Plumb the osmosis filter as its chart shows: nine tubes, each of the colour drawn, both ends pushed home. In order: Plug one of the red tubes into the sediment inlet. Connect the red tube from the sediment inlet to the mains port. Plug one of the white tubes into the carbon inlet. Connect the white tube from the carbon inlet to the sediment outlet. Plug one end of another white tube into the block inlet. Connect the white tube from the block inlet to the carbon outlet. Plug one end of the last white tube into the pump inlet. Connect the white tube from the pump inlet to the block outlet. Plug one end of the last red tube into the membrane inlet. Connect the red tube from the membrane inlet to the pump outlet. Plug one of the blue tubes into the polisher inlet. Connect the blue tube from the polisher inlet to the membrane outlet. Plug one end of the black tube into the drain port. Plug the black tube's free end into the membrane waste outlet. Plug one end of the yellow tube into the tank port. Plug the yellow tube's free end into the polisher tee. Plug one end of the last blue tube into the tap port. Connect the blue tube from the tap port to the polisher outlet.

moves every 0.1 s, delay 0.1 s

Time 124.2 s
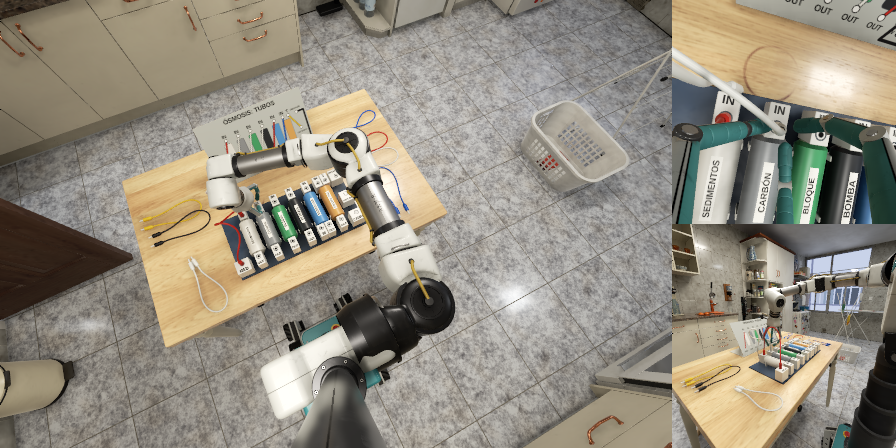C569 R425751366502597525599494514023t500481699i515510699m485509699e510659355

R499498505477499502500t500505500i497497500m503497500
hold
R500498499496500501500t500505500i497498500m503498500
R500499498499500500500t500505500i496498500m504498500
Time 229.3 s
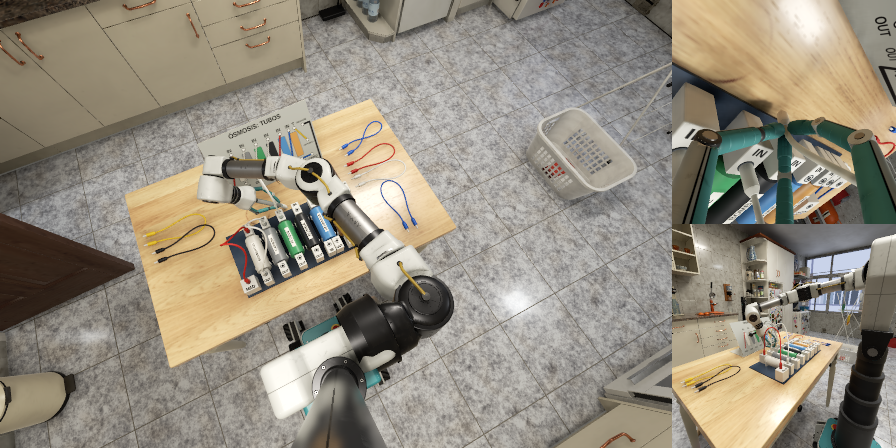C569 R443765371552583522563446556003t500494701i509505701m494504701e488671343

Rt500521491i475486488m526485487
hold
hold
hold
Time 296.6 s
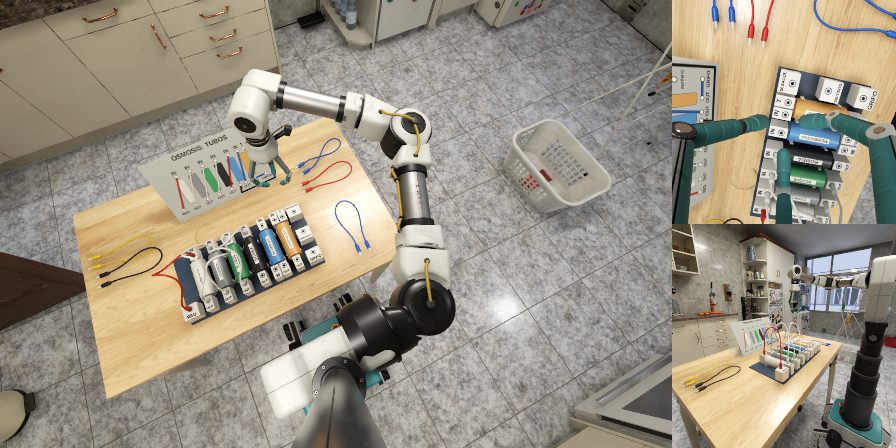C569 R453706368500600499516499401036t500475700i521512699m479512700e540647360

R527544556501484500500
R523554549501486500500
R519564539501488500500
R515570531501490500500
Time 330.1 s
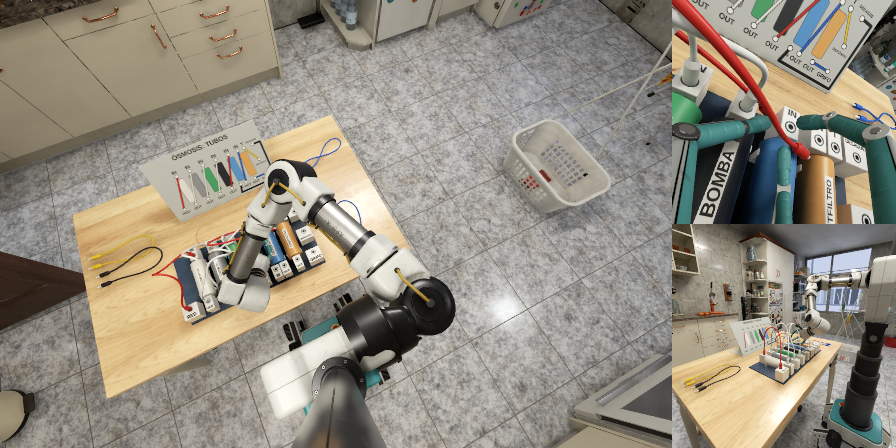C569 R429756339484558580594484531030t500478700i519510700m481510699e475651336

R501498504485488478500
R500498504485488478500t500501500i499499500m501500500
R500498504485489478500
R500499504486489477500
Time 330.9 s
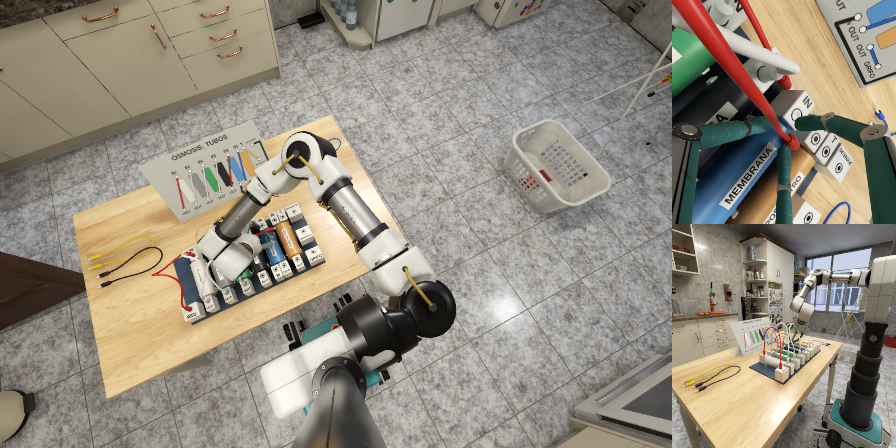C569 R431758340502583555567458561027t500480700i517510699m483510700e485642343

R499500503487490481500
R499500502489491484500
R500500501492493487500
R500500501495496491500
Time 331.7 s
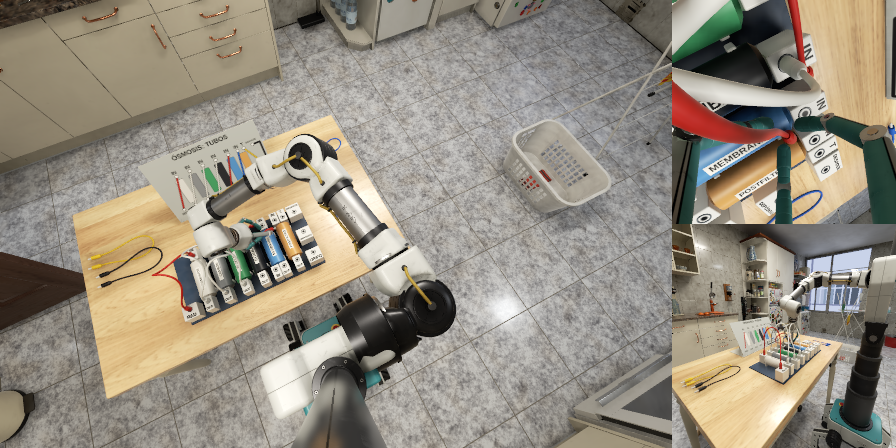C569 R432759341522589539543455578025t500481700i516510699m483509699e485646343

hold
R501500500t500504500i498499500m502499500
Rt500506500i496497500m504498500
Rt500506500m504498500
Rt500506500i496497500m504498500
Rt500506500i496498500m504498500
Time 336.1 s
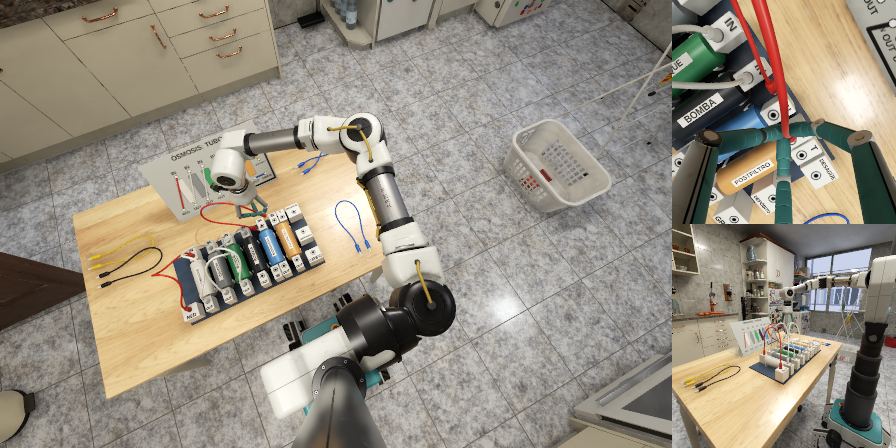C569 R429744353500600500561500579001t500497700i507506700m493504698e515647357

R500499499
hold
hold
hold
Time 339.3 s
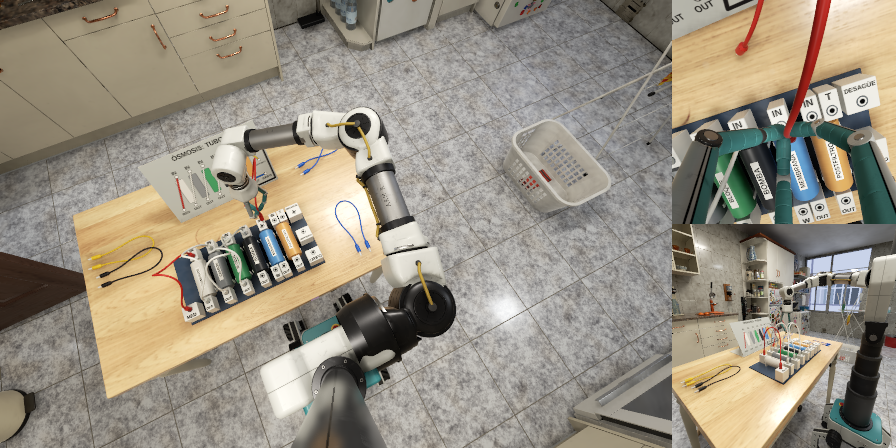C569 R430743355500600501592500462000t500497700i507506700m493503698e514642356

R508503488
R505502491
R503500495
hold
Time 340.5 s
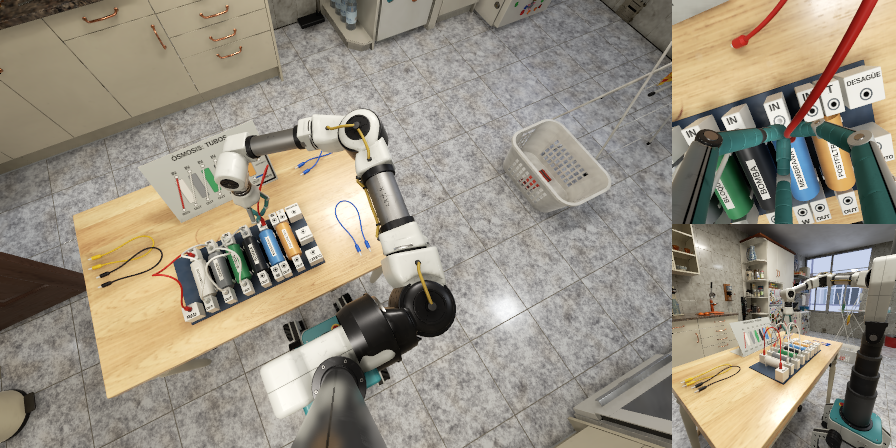C569 R430747353501600500592500462000t500497700i507506700m493503698e514643356

R489510506
R493510504
R495509503
R497507501
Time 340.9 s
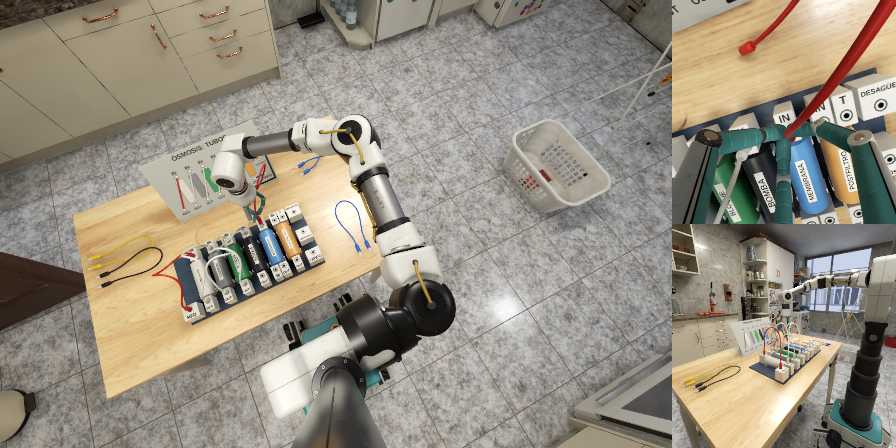C569 R427750356501600500592500462000t500497700i507506700m493503698e510647355

R498505499
R500502496
R502499492
R504497490
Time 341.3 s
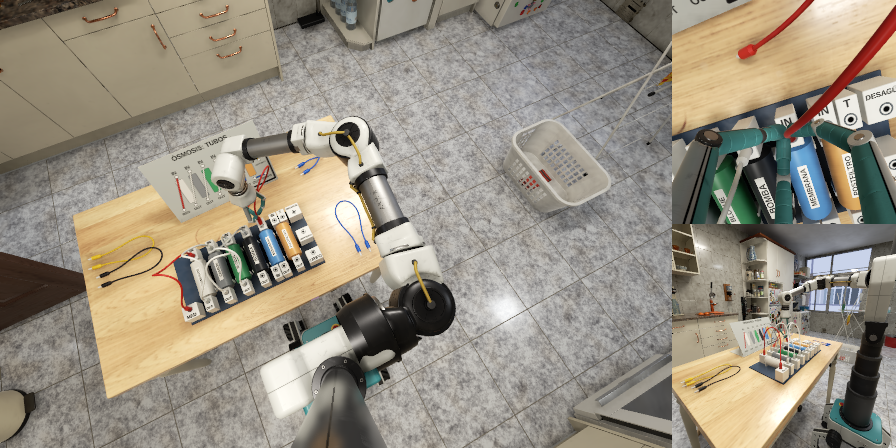C569 R426752356500600500592500462000t500497700i507506700m493504698e509648355

R504498488
R504499488
R504499488
R504500489
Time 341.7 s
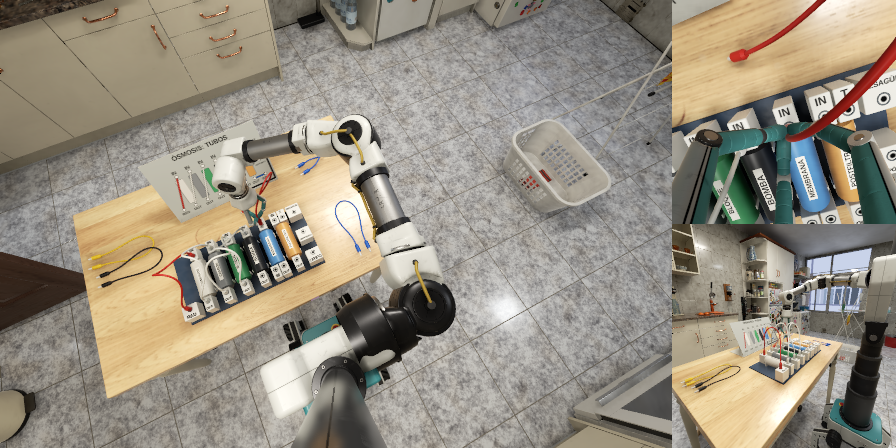C569 R427751353500600501592500462000t500498699i506506700m493504698e510647356

R503500490
R502500493
hold
hold
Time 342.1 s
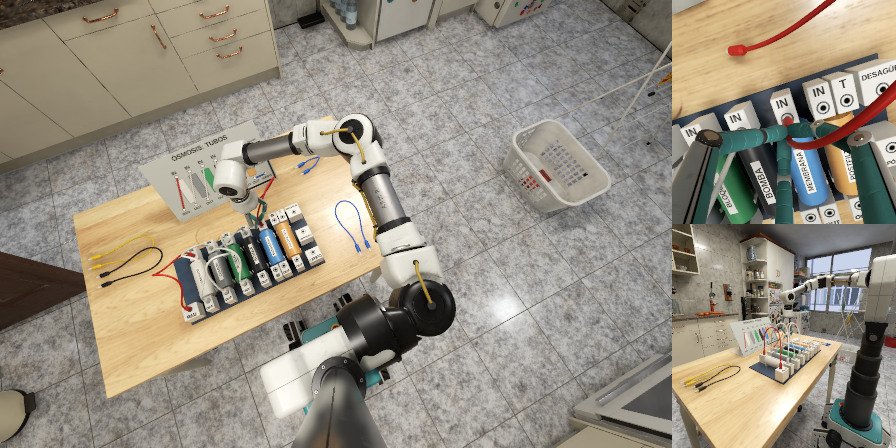C569 R428751350500600501592500462000t500498699i506506700m494504698e511646356

hold
hold
R500503498e500500500
R500506498
R500508499
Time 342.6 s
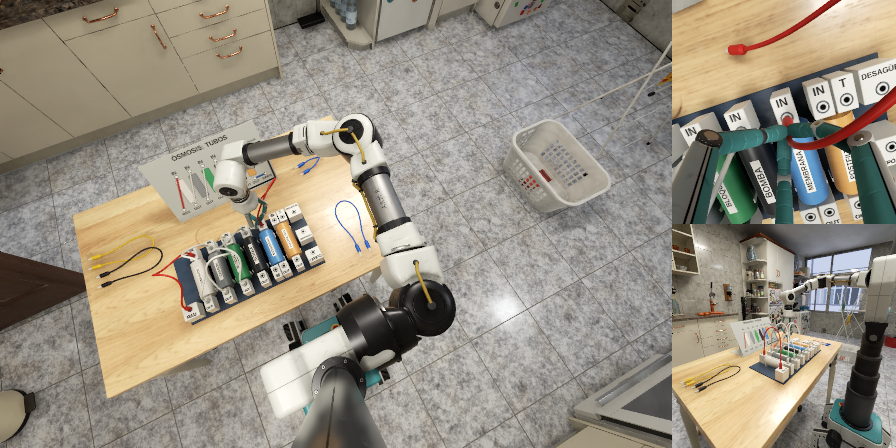C569 R428751350500600501592500462000t500498699i506506700m494504698e511646356

R500509499
hold
hold
Rt500514494i483487491m514491494
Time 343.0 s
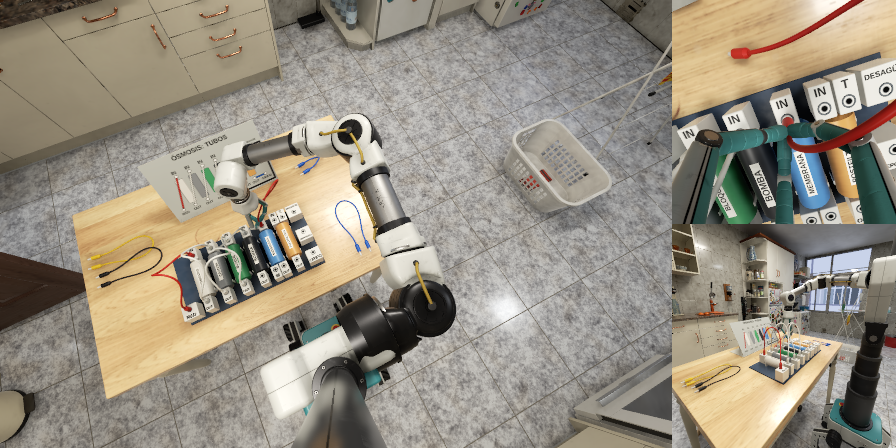C569 R428752350500600501592500462000t500498699i506506700m494504698e510646356

Rt500515494i481486491m515491494
Rt500516494i480485490m517490493
Rt500517493i479485489m518489492
Rt500518492i477484488m519488491
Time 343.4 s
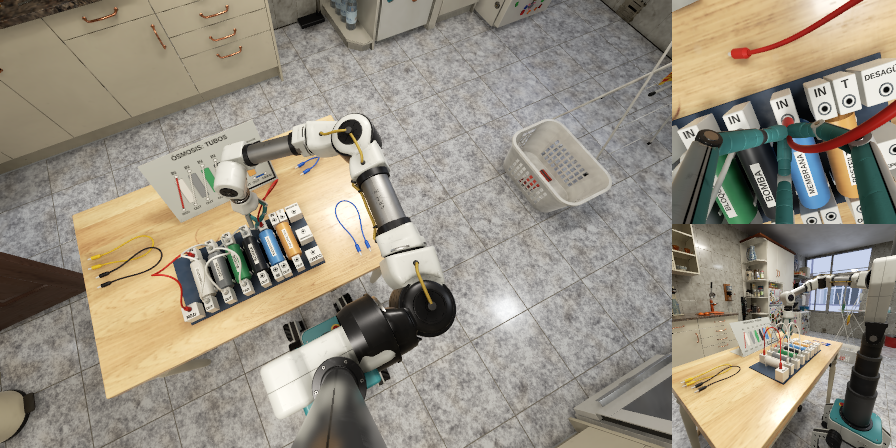C569 R428752350500600501592500462000t500498699i506506700m494504698e510646356

R500505498t500519491i476483487m521488490
R501509498t500520491i475483487m521487490
R501516499t500514494i482487491m514491494
R502522499t500509497i489491495m507495498
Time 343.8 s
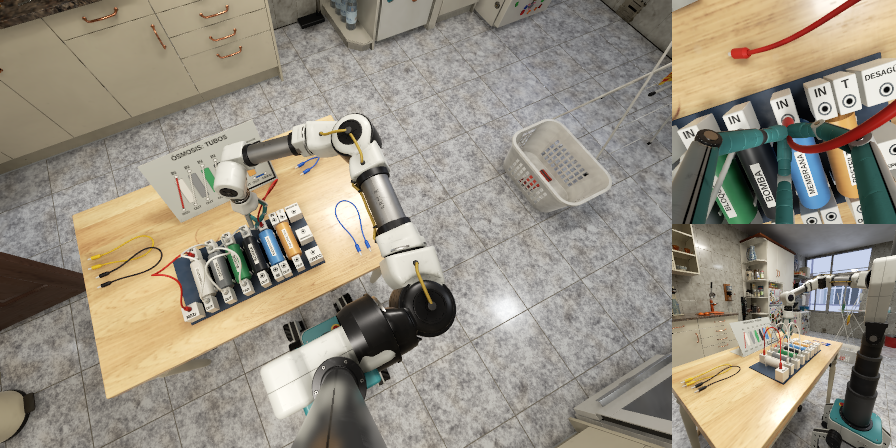C569 R428752350500600501592500462000t500498699i506506700m494504697e510646356

R502527499t500507498i491492496m506496499
R502526498
hold
R502523498
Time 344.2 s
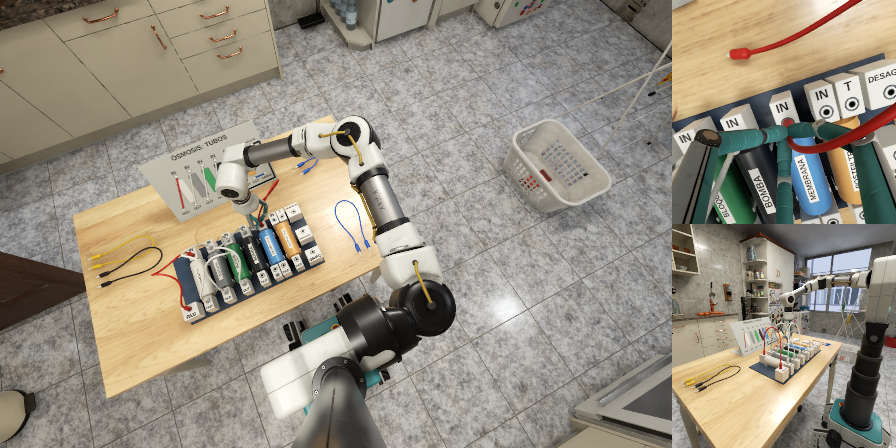C569 R427754351500600501592501462000t500498699i507506699m493504696e509648357

hold
R502517498
R501507497
R501502497
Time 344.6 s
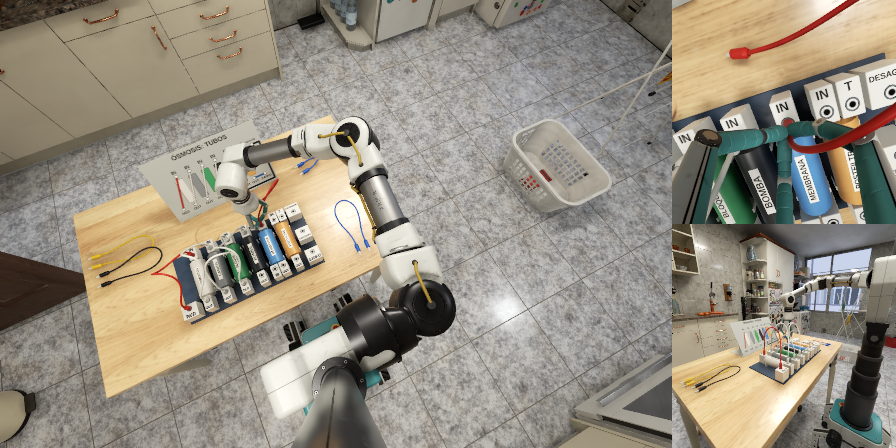C569 R427754352500600501592500462000t500498699i508506699m494504695e508648357

R501502497
hold
hold
R501500497
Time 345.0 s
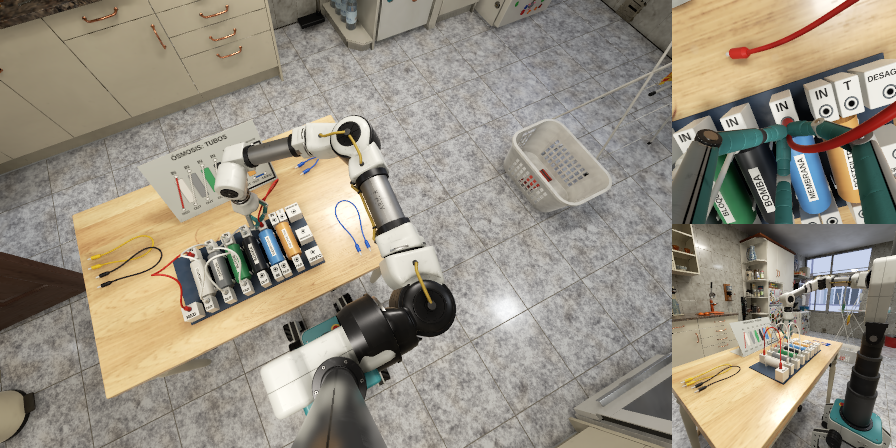C569 R428754350500600501592500462000t500498699i507505700m493503697e510647356

R501496497
Rt500509497i488493495m507497498
Rt500510496i487492494m508496497
R500503498t500512496i486491494m510495497
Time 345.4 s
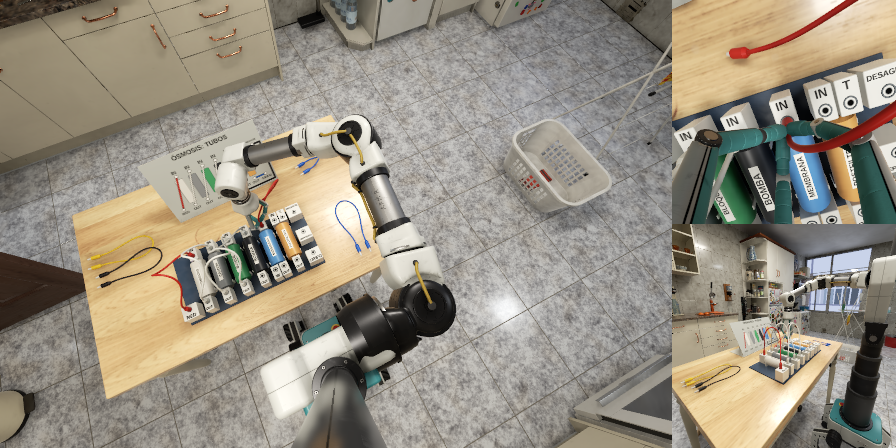C569 R429753350500600501592500462000t500497700i507505700m493503698e511647355

R500506498t500513495i484490493m511495496
R500504498i483490492m513494495
R500501498m512494496
Rt500507496i489492494m508496497
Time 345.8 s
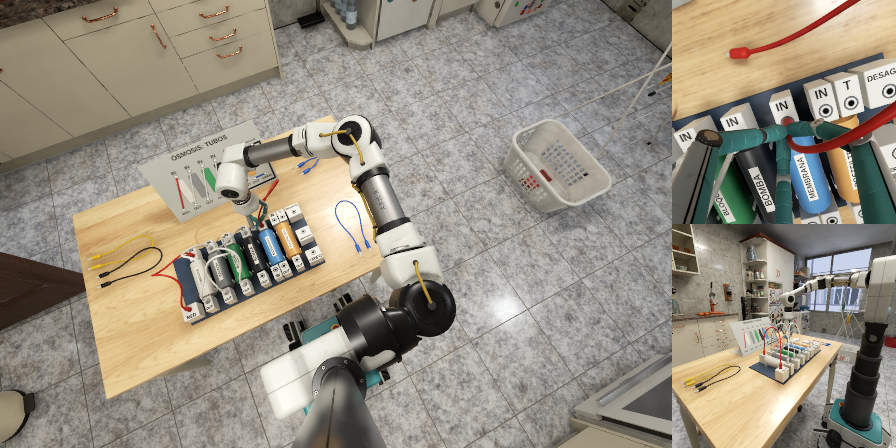C569 R428754350500600501592500462000t500498699i507505700m493503698e510647356

Rt500497499i498497498m501500500
Rt500490500i504501499m495503501
R500500498t500489501i505503500m495505502
Ri504503500m495506502
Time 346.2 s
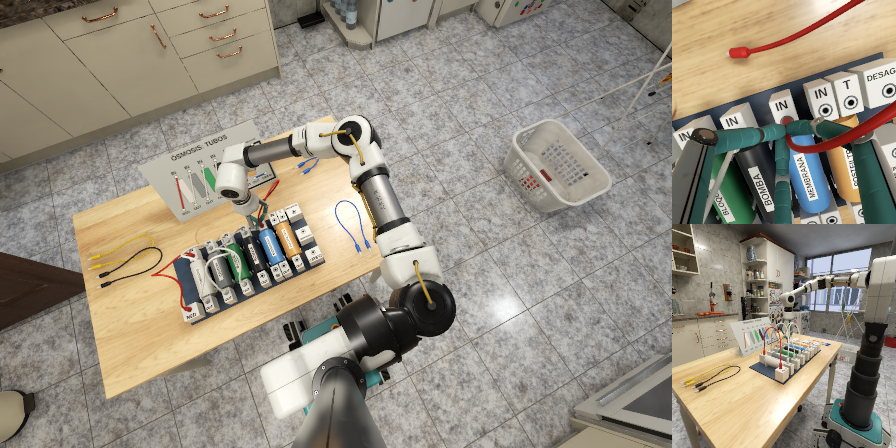C569 R428753350500600500592500462003t500494699i509504699m492502698e510647356

Rt500497500m497502501
R500499499i501500500m499500500
R500498499t500498500i502501500m498501500
R500492499t500492500i507504500m493504500
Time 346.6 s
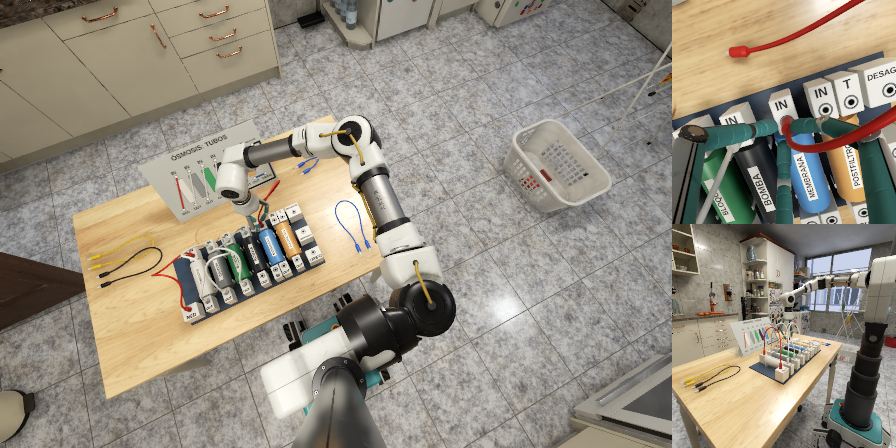C569 R429754349500600500592500462016t500486699i513507699m488507699e511647355

R500483499t500490500i508505500m491505500
R499474499m493504500
R499468499
R499463499
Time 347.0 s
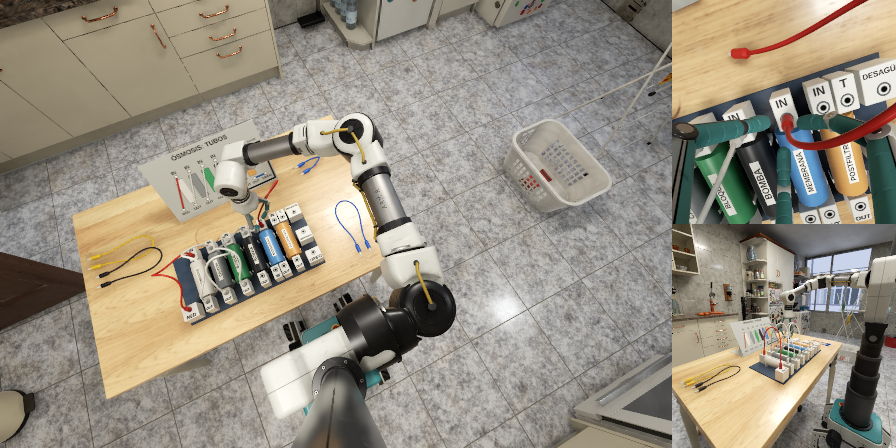C569 R429748350500600501592500462035t500476699i520512699m479512699e512643356

R498459500t500503500i498499500m502499500e503477498
R497456501t500506498i493496498m507496498
R494454502t500522492i472484489m528484489
R493457503t500502500i498499500m502499500
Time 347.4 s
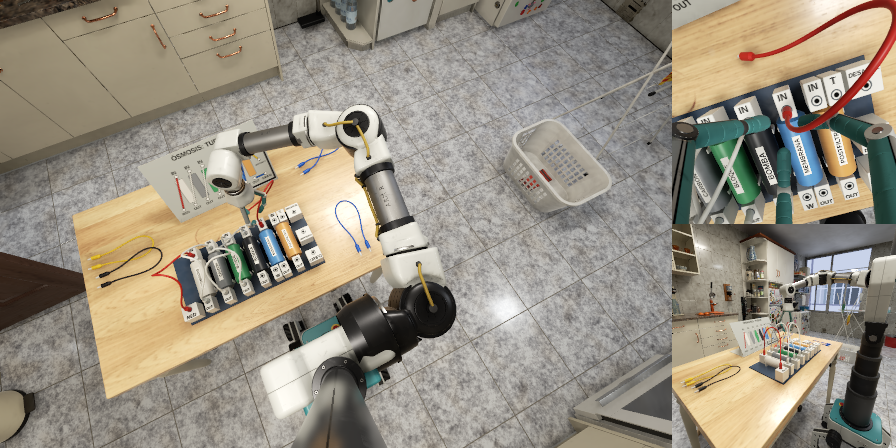C569 R428737350500600501592500462031t500478699i519511699m481511699e513638355

R493461503t500513496i483490493m516491494
R494468503t500490505i512507505m488507505
R496478501t500493503i509505504m491505504
R497488500i512508505
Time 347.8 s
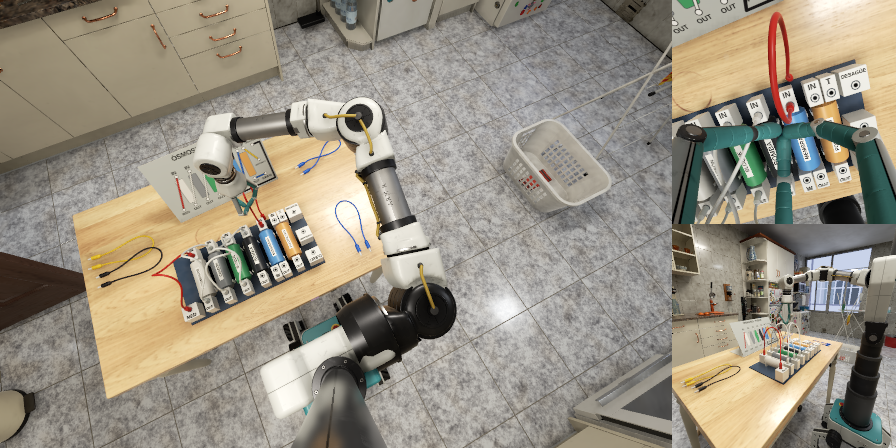C569 R426724352500600500592500462001t500491696i505502695m494503695e513632354

Rm496502501
hold
R500499499
hold
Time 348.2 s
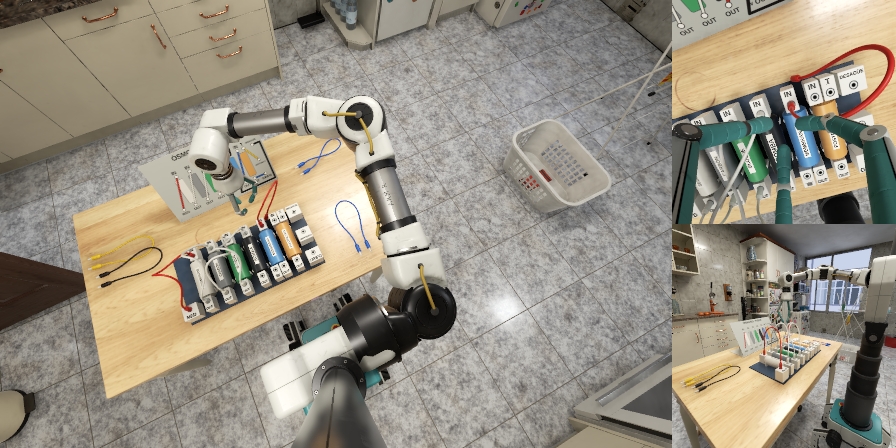C569 R425721352500600500592500462027t500480700i517510700m483510700e513631354

hold
hold
hold
hold
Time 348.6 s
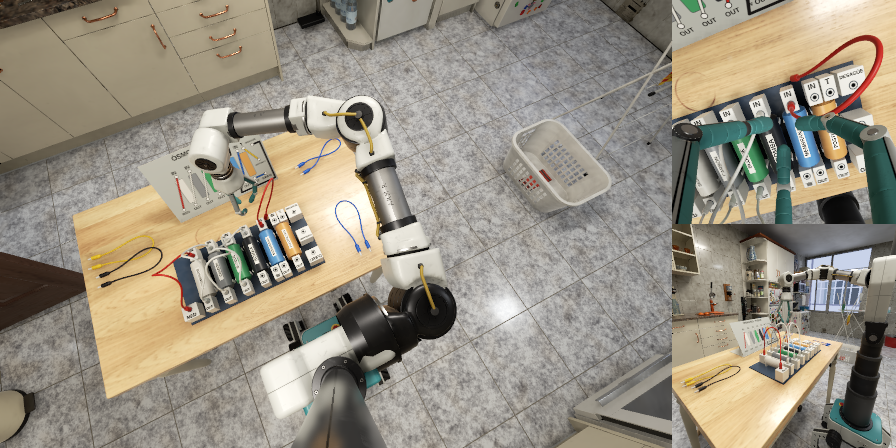C569 R426721352500600500592500462027t500480700i517510700m482510700e513631354

hold
hold
hold
hold
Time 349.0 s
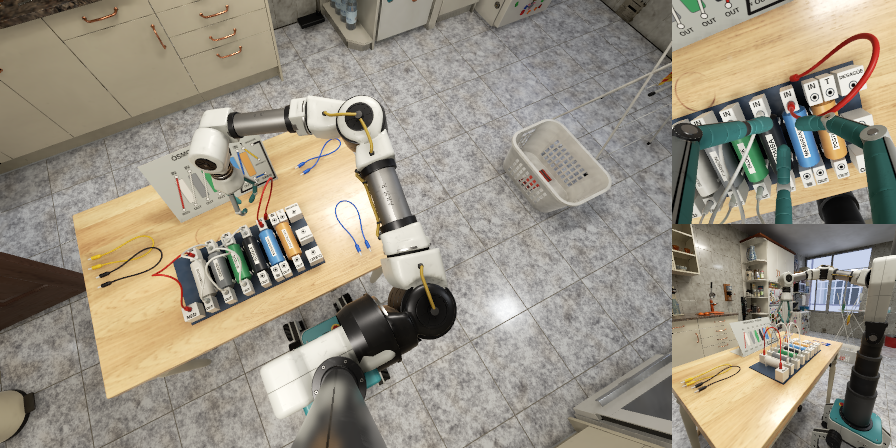C569 R426721352500600500592500462027t500480700i517510700m482510700e513631354

hold
hold
R499507510494500498500
R499516522488500496500
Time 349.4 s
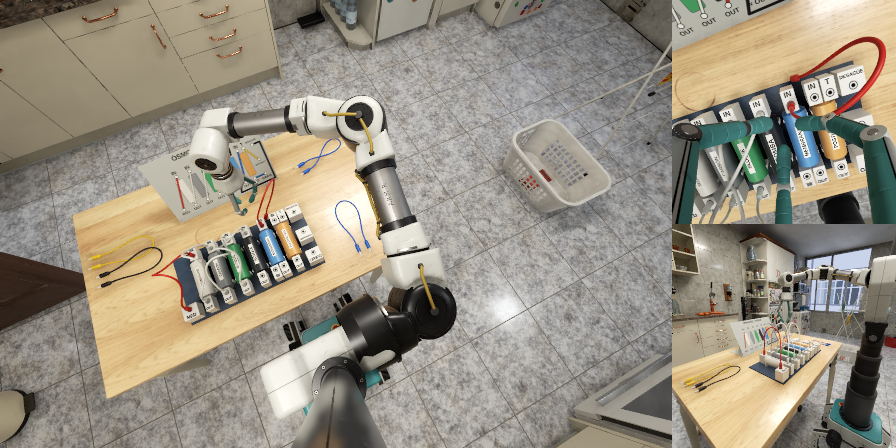C569 R426721352500600500592500462027t500480700i517510700m482510700e513631354

R502528534482500493500
R505537539479500492500
R509547535480500493500
R511555528483500494500
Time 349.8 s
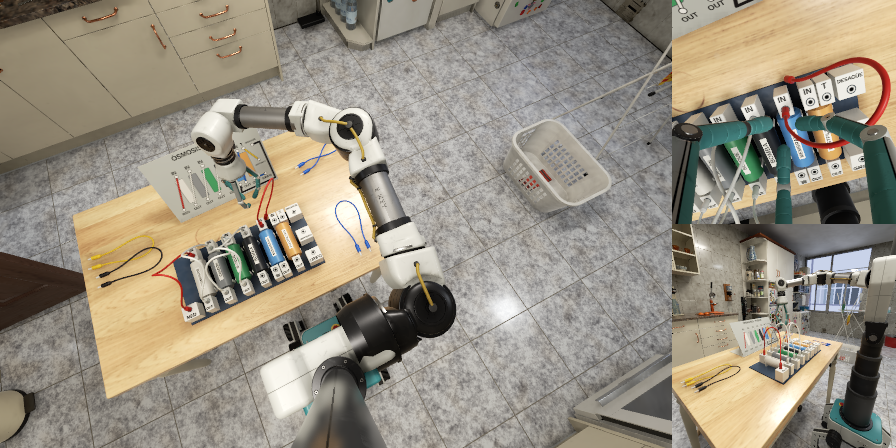C569 R427729360507598483592487463027t500480700i517510700m482510700e508642354

R511558518489500496500
R508556510494500497500
R505545504498500499500
R503532501
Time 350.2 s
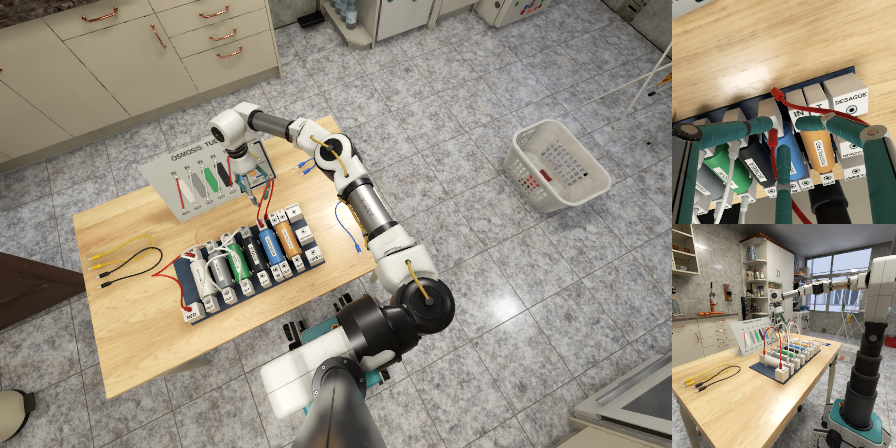C569 R431747367513593466591476466027t500480700i517510700m482510700e499660351

R501517499
hold
R500501498
hold
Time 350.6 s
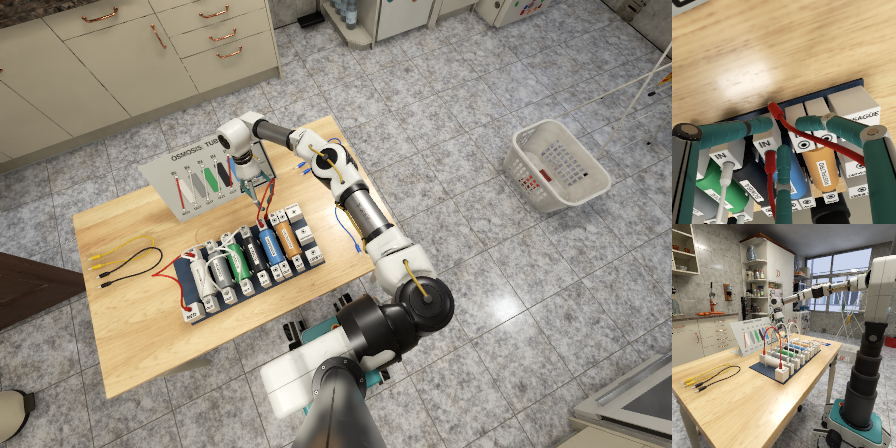C569 R431756368513593466591475466027t500480700i517510700m482510700e498665350

hold
hold
hold
R500508497497504497500
R501516494494507494500
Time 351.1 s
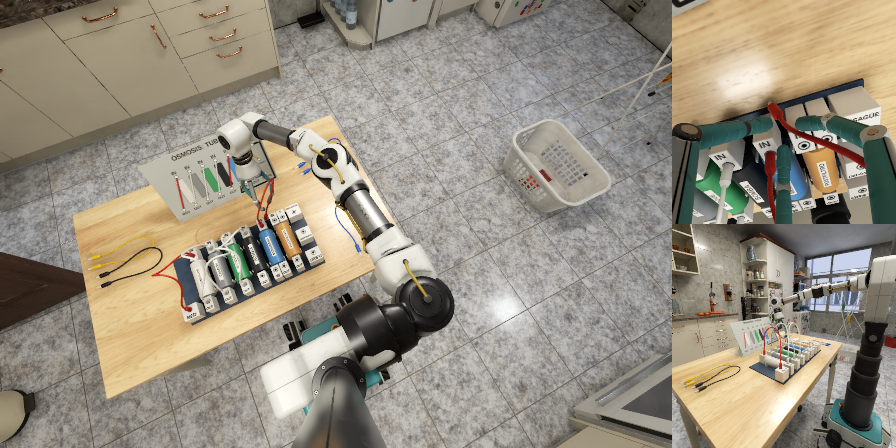C569 R431756368513593466591475466027t500480700i517510700m482510700e498665350

R501523491493509493500
R501521491494508494500
R502516491
R502511493
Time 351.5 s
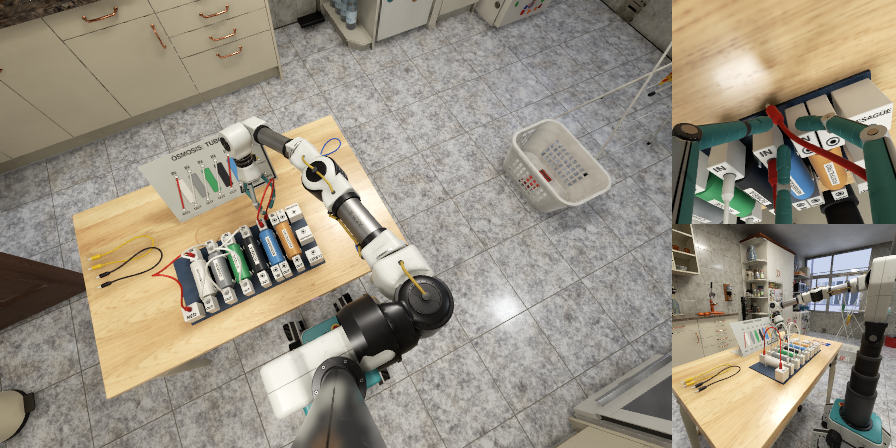C569 R432762366516590459586467461027t500480700i517510700m482510700e491673344

hold
R501502497
hold
Rt500504500i497498500m503499500
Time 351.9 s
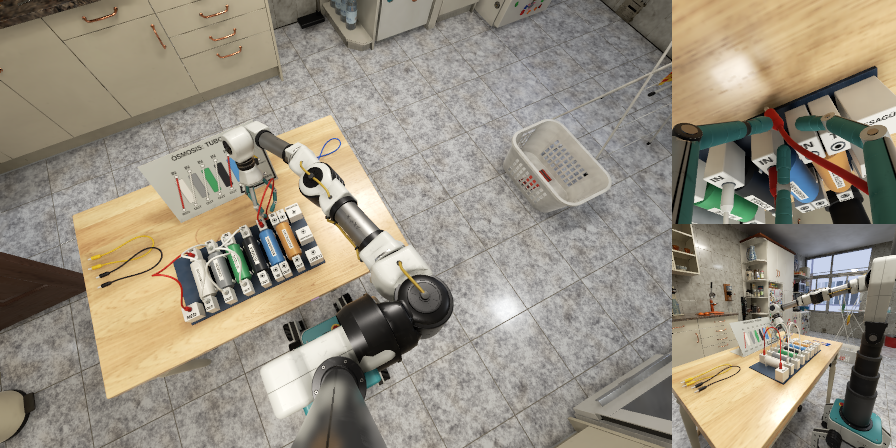C569 R432765364516589457585465459027t500480700i517510700m482510700e490676343

Rt500506500i495497500m505498500
Rt500506500
Rt500506500i495497500m505497500
Rt500506500i495497500m505497500
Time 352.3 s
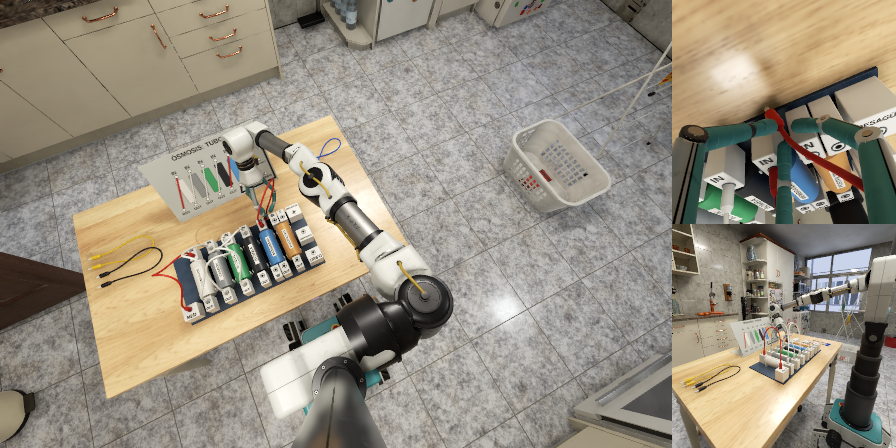C569 R432766364516589457585465459016t500486700i513508700m487508700e490676343

Rt500506500i495497500m505497500
Rt500506500i495497500m505497500
Rt500506500i495497500m505497500
Rt500507499i494496499m505497499
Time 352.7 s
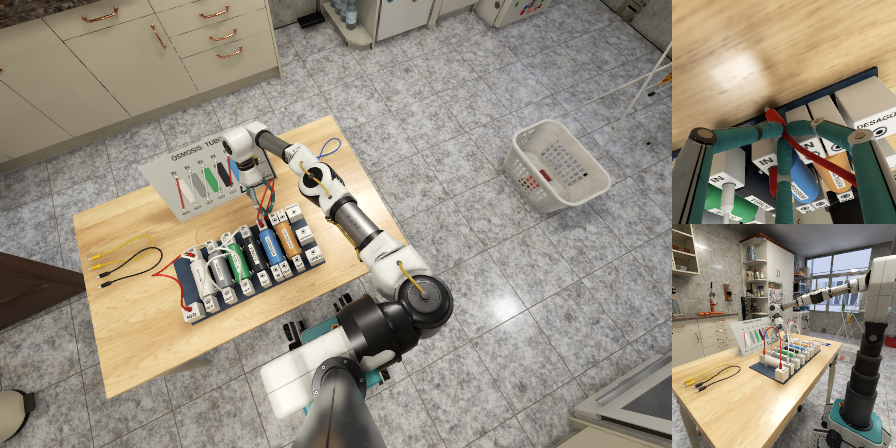C569 R432765364516589457585465459005t500492700i508505700m492505700e490676343

Rt500508499i493496499m506496499
Rt500504499i497498499m507496499
Rt500508497i492495497m507496497
Rt500515494i484490493m516490493
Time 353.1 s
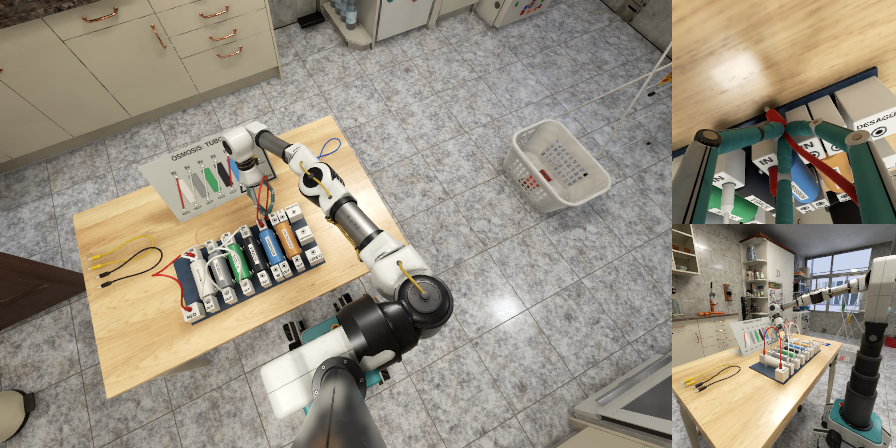C569 R432765364516589457585465459004t500493701i508505701m492505701e489676343

Rt500521491i476486488m523486488
Rt500522491i474485487m525485488
hold
hold
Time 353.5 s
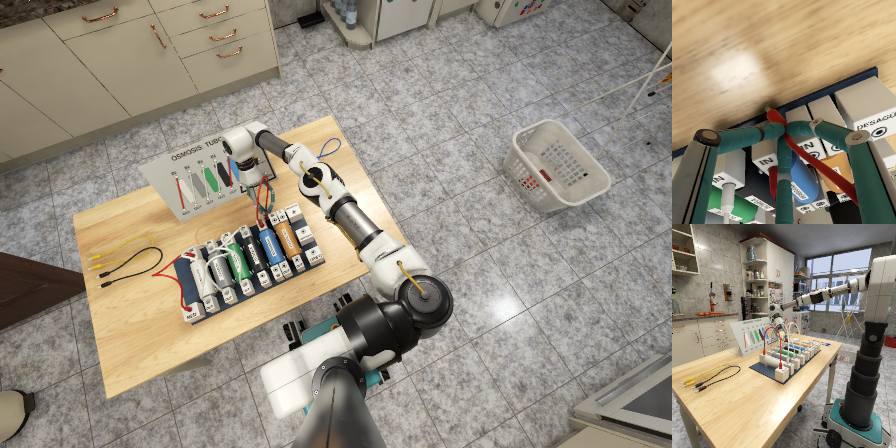C569 R432765364516589457585465459003t500494701i507505701m492505701e490676343

hold
hold
R502498497
hold
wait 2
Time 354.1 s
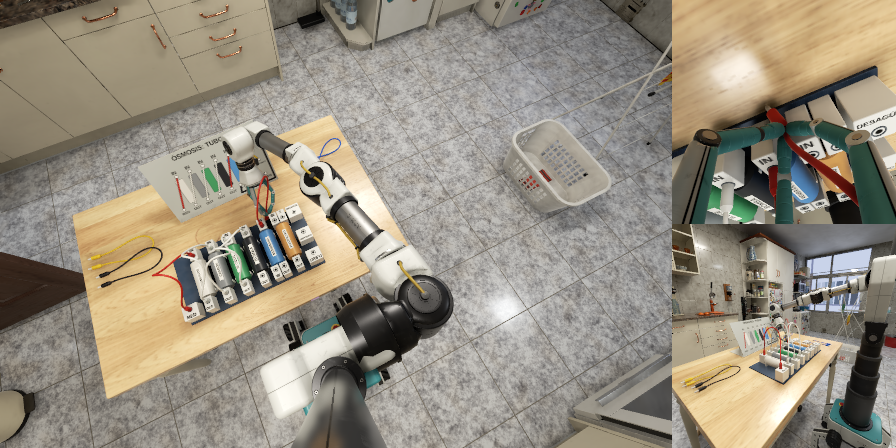C569 R432765364516589457585465459003t500494701i507505701m492505701e490676343

hold
R501491498
R501482498
R500469497
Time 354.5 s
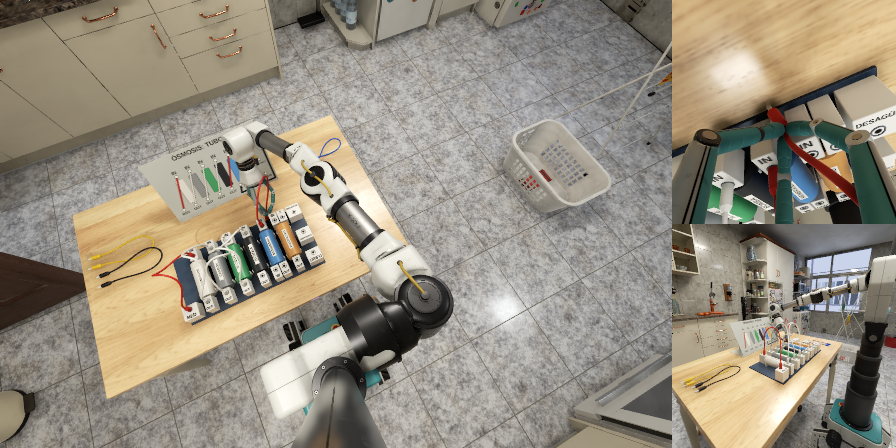C569 R433765364516589457585465459003t500494701i507505701m492505701e491675344

R499461496500499500500
R497453493500495502500
R495449489500491504500
R492449482501486507500
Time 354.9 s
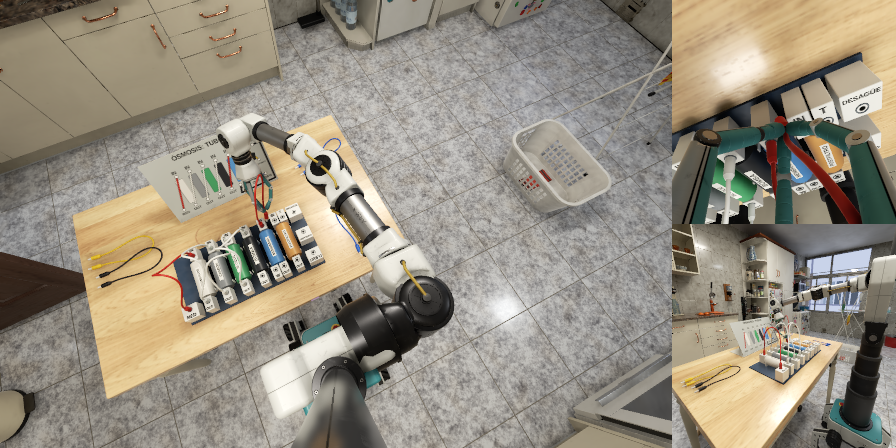C569 R432754364516589458585466461002t500494701i507505701m492504701e495668348

R489452476501481510500
R487459468502475512500e512469508
R487466463502472514500e511471507
R489476460503470514500
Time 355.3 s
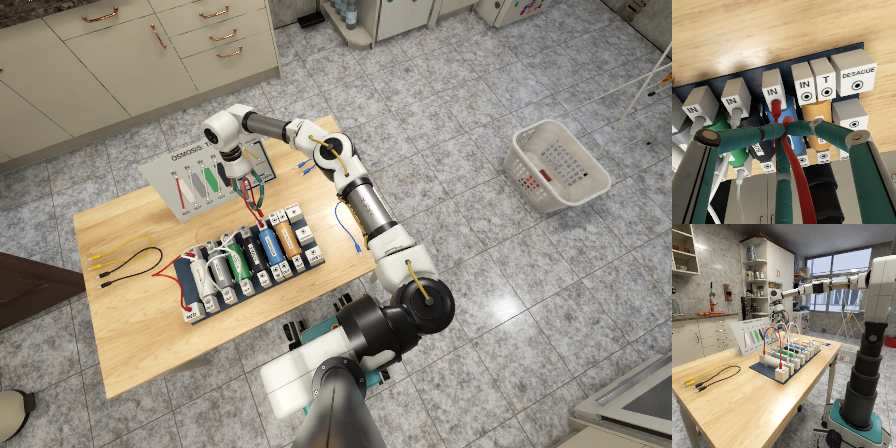C569 R428737356515592463596478482002t500494701i507505701m492504701e501653352

R493483458503469514500
R498489456503468513500
R502492455503468513500
R505495454503468512500
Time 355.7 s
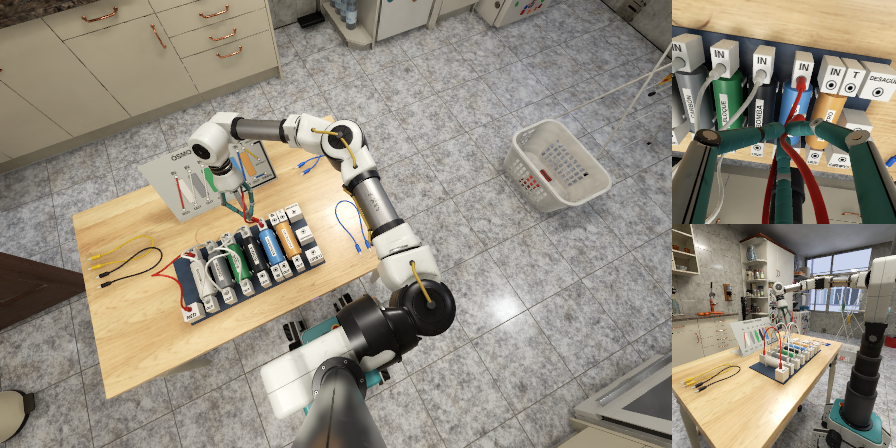C569 R426731345512595471599492513002t500494701i507505701m492504701e505648353

R508497454503467511500t500521491
R511497454503467510500
R513497454504467509500
R514497452504467509500
